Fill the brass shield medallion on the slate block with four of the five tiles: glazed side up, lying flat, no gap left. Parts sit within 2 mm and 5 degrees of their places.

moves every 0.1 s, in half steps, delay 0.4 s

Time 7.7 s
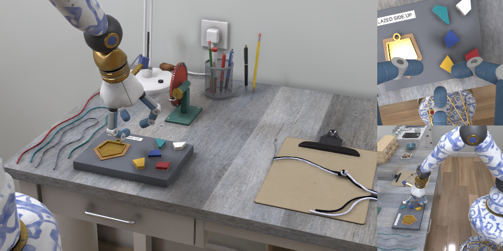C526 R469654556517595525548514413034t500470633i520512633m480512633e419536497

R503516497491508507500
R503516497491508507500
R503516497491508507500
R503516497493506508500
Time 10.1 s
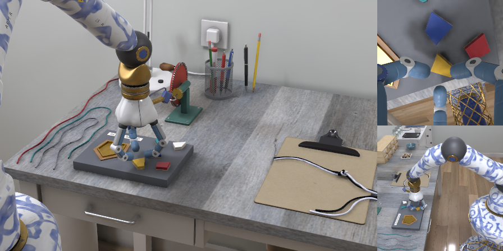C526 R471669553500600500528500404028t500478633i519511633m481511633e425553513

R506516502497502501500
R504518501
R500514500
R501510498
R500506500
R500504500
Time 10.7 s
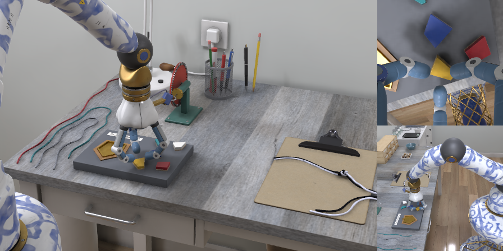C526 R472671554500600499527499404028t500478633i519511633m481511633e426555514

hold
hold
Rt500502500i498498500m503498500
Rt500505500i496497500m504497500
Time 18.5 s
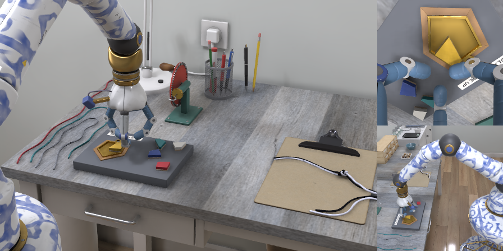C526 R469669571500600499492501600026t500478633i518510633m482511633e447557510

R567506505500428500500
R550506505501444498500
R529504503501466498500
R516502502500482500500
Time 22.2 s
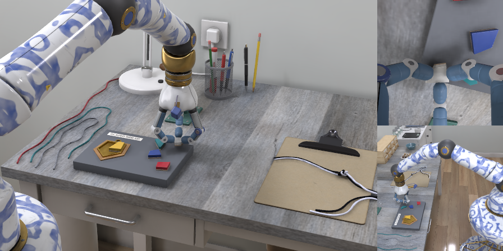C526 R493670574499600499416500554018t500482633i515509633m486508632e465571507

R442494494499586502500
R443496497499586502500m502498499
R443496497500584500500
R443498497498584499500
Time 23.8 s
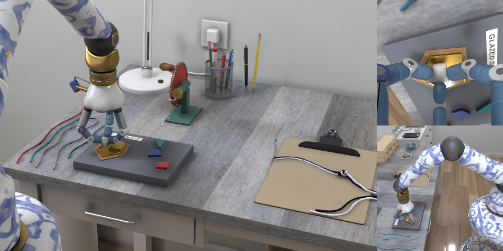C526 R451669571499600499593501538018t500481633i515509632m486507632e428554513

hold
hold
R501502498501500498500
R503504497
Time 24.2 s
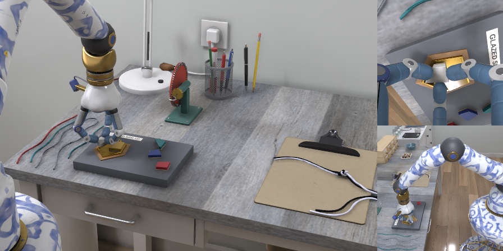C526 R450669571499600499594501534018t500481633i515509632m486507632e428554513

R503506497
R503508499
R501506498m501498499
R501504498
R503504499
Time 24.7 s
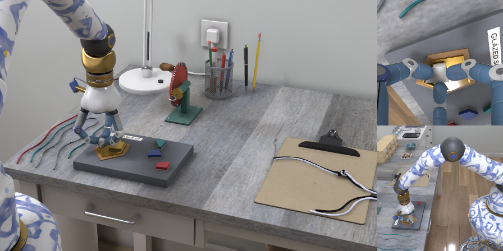C526 R451670570500600499594500534018t500481633i515509632m486507632e427554513

R503506499
R500504500
R496502499
hold
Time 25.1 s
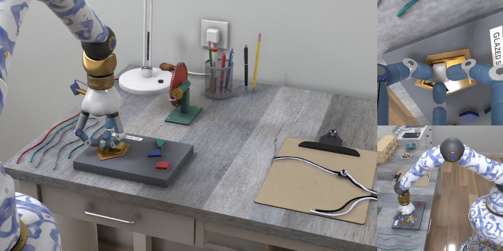C526 R451671570500600499594500534018t500481633i515509632m486507632e428555514

hold
hold
Rt500502499i499498499m501499500
Rt500501500i499500500m501500500
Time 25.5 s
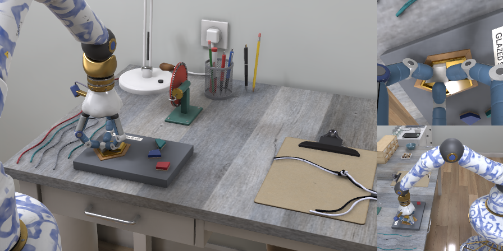C526 R451672570500600499594500534018t500481633i515509632m486507632e428555514

Rt500499500i501501500m499501500
Rt500498500i502501500m498501500
Rt500497500i503501500m497501500
Rm496502500
Rt500499500i502501500
Rm499502500
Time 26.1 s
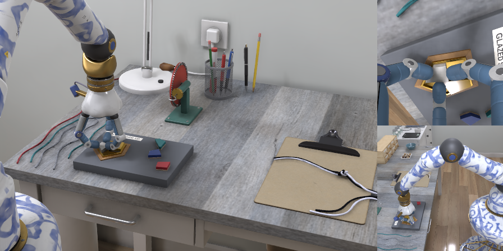C526 R451672570500600499594500534019t500481633i515509633m486507633e428555514

hold
Rm500501500
hold
hold
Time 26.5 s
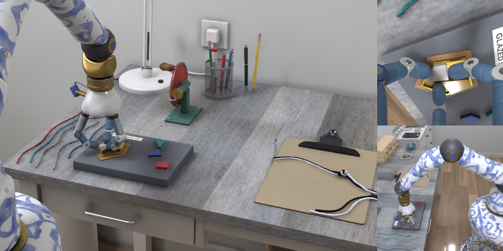C526 R451672570500600499594500534025t500479633i518510633m482509633e428555514

R500496500
R500494500
R500488500
R503484499
R514486501
R530490506498502499500
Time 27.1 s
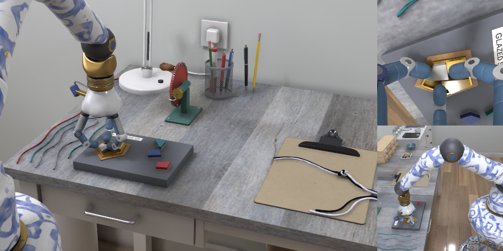C526 R451672570500600499594500534026t500479633i518510633m482510633e428555514

R549492511498504499500
R566492513500506500500
R576494515
R576498515501504498500
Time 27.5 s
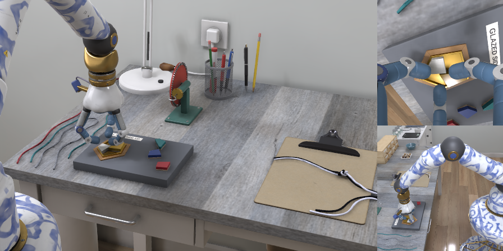C526 R453669570500600499594500534026t500479633i518510633m482510633e428554513

R575504517501506498500
R571506515500506500500
R560508511500504500500
R546508510
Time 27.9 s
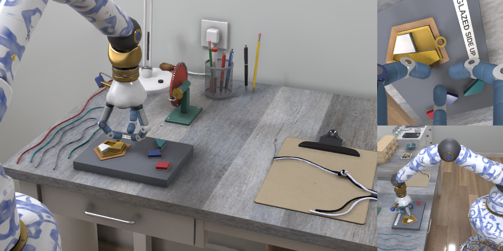C526 R466668573500600498595501531026t500479633i518510633m482510633e435558514

R529504507501502498500
R516502504
R506502500
hold
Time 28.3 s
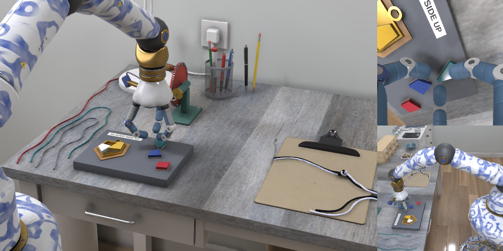C526 R481669577500600498596500528026t500479633i518510633m482510633e444567517

hold
hold
R498504499502502501500
R498510499
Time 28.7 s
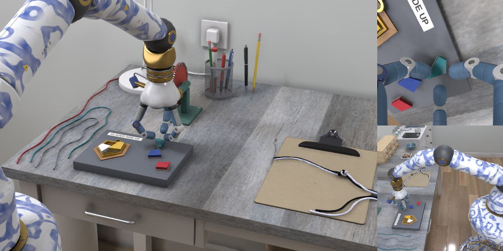C526 R483670577501600498596500527026t500479633i518510633m482510633e445568517

R498512499500502500500
R500512500
R500510500
R500508500
hold
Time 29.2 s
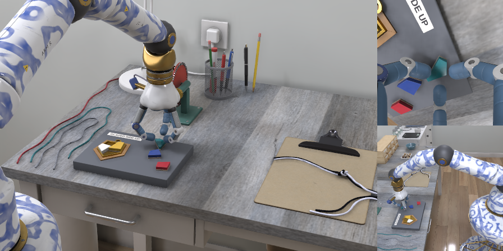C526 R483671577500600499597500526026t500479633i518510633m482510633e445568517

hold
R500500500t500503500i497499500m503499500
Rt500505500i496498500m505498500
Rt500505500i496498500
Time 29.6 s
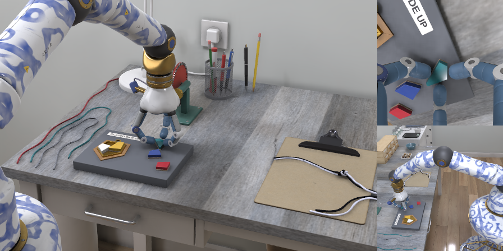C526 R483673577500600499597500526026t500479633i518510633m482510633e445570518

Rt500505500i496497500m505497500
Rt500504500i496497500m505497500
Rt500501498i498498498m502498498
Rt500502497i496497496m504497496
hold
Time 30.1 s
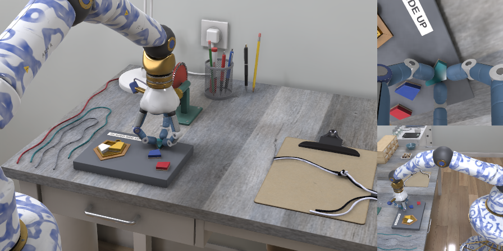C526 R483673577500600499597500526018t500483633i515509633m486509633e445570518

hold
Ri498498498m502498498
hold
hold
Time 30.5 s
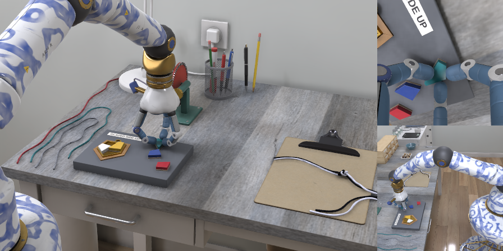C526 R483673577500600499597500526017t500482633i514509632m487508633e445570518

R500494500
R500488500
R500482500
R498480499500498500500i499497499m502497498
R491484496500486500500
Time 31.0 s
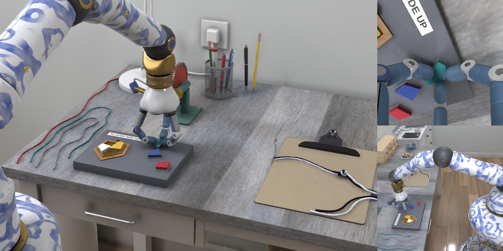C526 R483673577500600499597500526017t500482633i514509632m487508632e445570518

R481490493500470500500
R472492489500450500500
R463492485500434500500
R455494482498426499500
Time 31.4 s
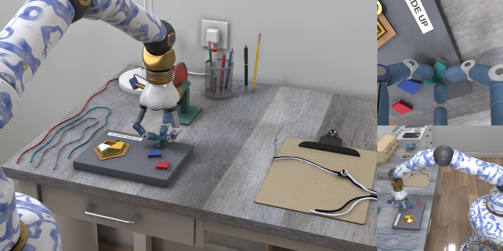C526 R483670577501600499596500527017t500482633i514509632m487508632e445567517

R454494482498424499500
R455496484499424502500
R457498485499424502500
R457500485500424500500
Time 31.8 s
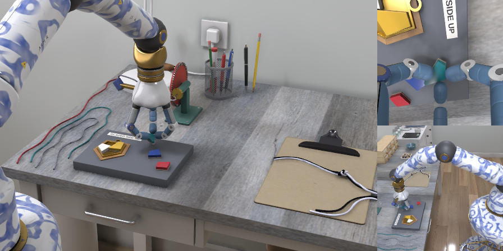C526 R476668574501600499578500563017t500482633i514508632m487508632e443561514

R455502482498424499500
R455502482497424501500m501497499
R455506482497426501500
R462506487499438502500
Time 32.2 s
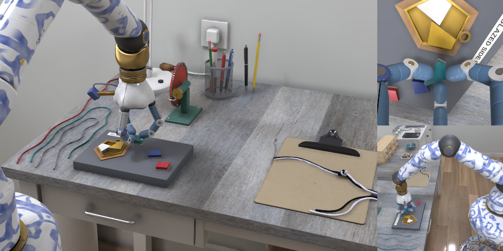C526 R468668571500600499539501592017t500482633i514508632m487508632e443556511

R471504491499454502500
R483504493500470500500
R491502496500484500500
R496500499500494500500
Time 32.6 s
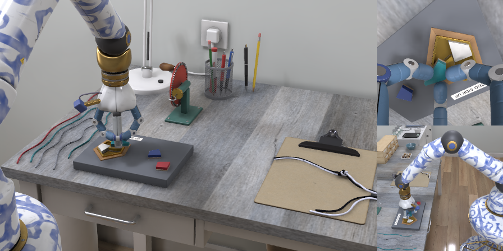C526 R457669567501600499478501598017t500482633i514508632m487508633e442552508

hold
hold
hold
R500502500
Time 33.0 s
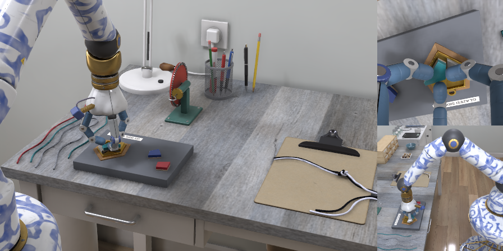C526 R454669566500600499460501592017t500482633i514508632m486508633e443551507

R502504501500498500500
R502506501
R500506500
R500506500
R500506500
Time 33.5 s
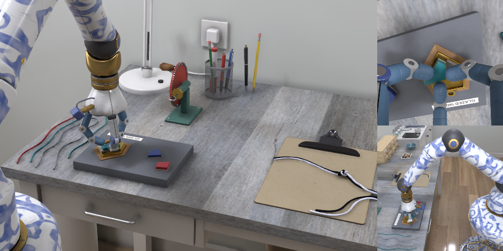C526 R454670566500600499459501591017t500482633i514508632m486508633e443552508

R499506502
R499504502
R500502500
hold
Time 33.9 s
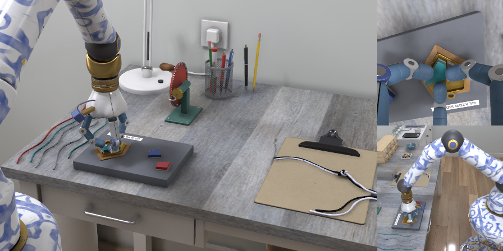C526 R454671566500600499458501591017t500482633i514508632m486508633e443552508

hold
R500500500
hold
hold
Rt500503498i500498500
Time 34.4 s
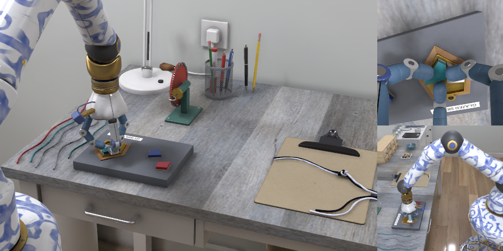C526 R454672566500600499458501591017t500482633i514508632m486508633e443553509

Rt500501500i500499500m500499500
Rt500499500i501500500m499500500
Rt500498500i501501500m499501500
Rt500497500i502502500m498502500
Rt500498500i503502500m496503500
Rm497502500
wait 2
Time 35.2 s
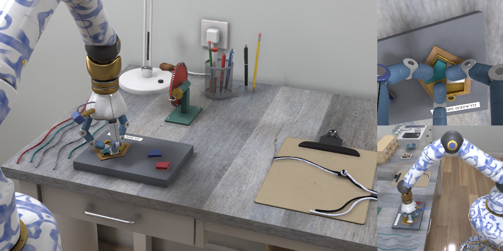C526 R454672566500600499458501591019t500481633i515509632m486508633e443553509

hold
R500496500
R500492500
R500488500
R503484497500502500500t500498500i502501500m498501500
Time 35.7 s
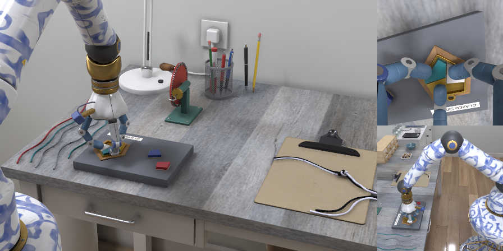C526 R454672566500600499458501591024t500479633i517510632m483510633e443553509

R514486493500514500500t500497500i503501500m497502500
R527490485500526500500
R546494475500544500500
R563492467502560501500
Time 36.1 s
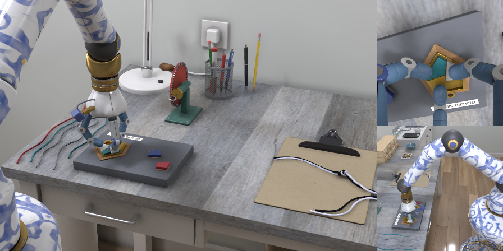C526 R454670566500600499459501591025t500479633i518510632m482510633e443552508

R570494463502568501500
R570498463499568502500
R570504463499568502500
R568506465500566500500
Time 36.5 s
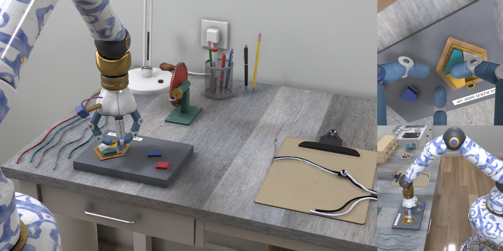C526 R461668562500600499482501598030t500477633i520511632m480512633e444550506

R556506468500554500500
R544506477498540499500
R529506486498526499500
R516504493501514498500
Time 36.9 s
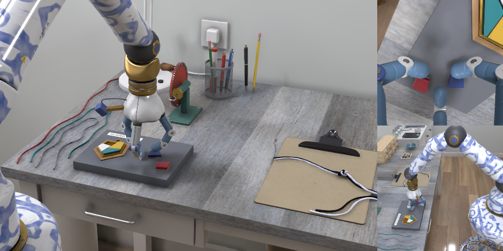C526 R478668554499600499538501593031t500477633i520511632m480512633e449549503

R505502498501506498500
R501500498500502500500
hold
hold
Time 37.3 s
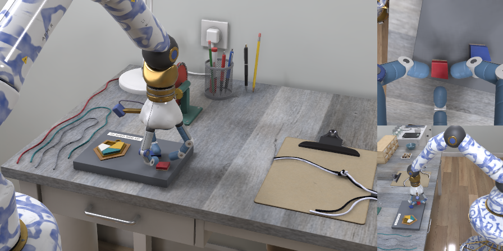C526 R485669550500600499556501583031t500477633i520511632m480512633e451550503

R497504501
R497510501500498500500
R499514502
R500512500
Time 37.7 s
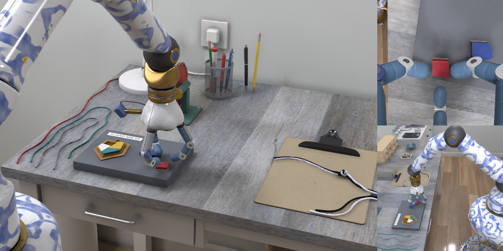C526 R485670550500600499558501581031t500477633i520511632m480512633e451550503

R500510500
R500508500
R500504500
hold
